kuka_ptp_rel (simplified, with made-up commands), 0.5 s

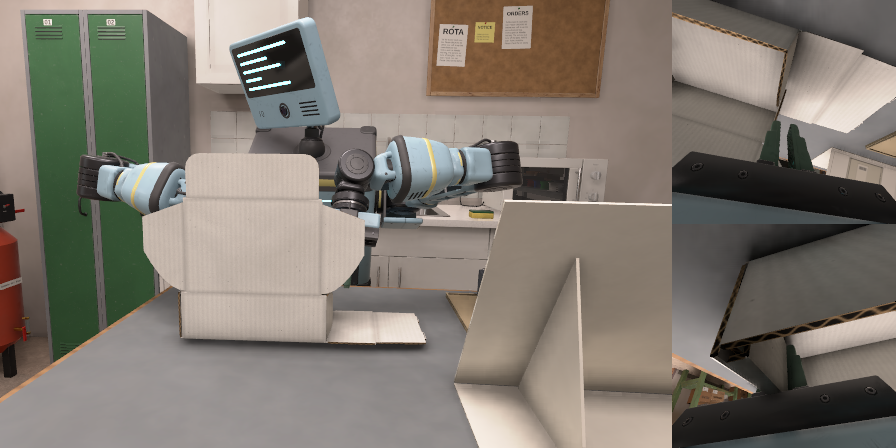R joints 132 38 -101 112 64 -74 80, 580 -151 30, 52 1 -85, 1 100 2, 9. L joints 139 33 -98 111 -106 75 -96, 565 98 94, 51 -8 -86, -1 100 -10, 11. Torso joints 332. Base. Camera 1279 122 300, -99 -5 -15, -5 100 2

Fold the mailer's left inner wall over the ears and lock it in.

R: PTP_REL {A1 -0.10, A2 9.25, A3 0.24, A4 2.44, A5 1.87, A6 7.73, A7 -3.72}
R: GRIP(5.8)
L: PTP_REL {A1 -4.79, A2 20.39, A3 4.12, A4 2.64, A5 6.94, A6 -17.60, A7 -11.00}
L: GRIP(0.3)
SET_torso({t1 -2.0})
